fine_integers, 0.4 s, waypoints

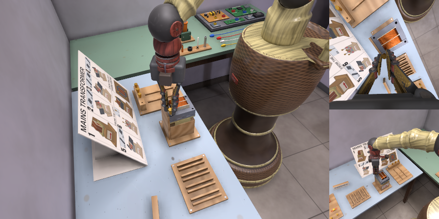R 576 247 188, 0 0 -100, -91 41 0, 13. Base. Camera 669 705 680, -11 -67 -73, -97 22 -6
57620,24690,18772,17108,-26348,-1,1257,0,0,0

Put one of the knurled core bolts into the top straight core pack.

57605,24725,18426,17118,-26372,-2,762,9,-5,1
